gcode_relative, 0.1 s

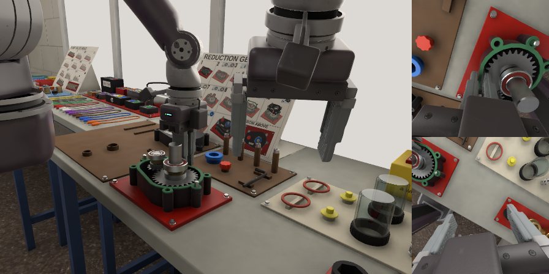R 309 -431 1057, 23 19 -95, 65 -76 0, 94. L 372 -170 938, 0 0 -100, -97 -22 0, 12. Base. Camera 13 -607 1168, 66 69 -30, 73 -69 3

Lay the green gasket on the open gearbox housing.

T2 G91 G1 X0.2 Y0.1 Z3.5 A0.0 B0.0 C0.0 S11.7
